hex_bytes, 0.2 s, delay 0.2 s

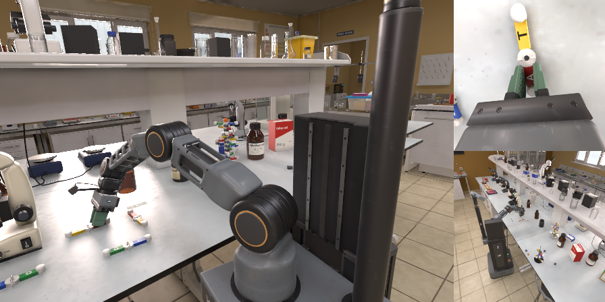R -469 448 805, -33 91 -27, -64 0 77, 17. Base. Camera 1369, -1 26 97, 100 5 0

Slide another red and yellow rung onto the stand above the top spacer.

7BD76463B6F5801A35FE7800800800
